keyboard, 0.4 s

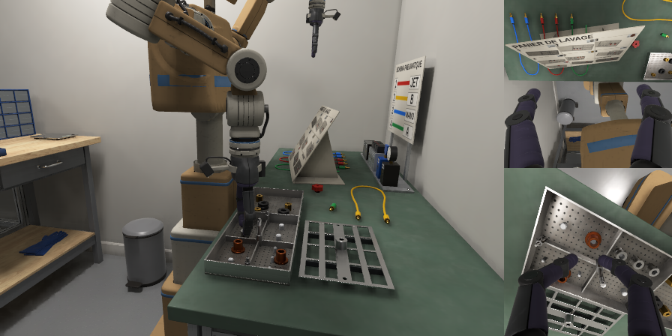R -12 271 580, 0 100 0, -21 0 98, 26, tips 0 -22 146, 0 21 147. L 237 -139 1246, 0 100 0, -16 0 -99, 126, tips 0 75 146, 0 -74 147. Base. Camera 1218, 0 25 97, 100 -1 0

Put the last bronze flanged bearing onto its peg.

R> d48 r4 s22 e15 x1
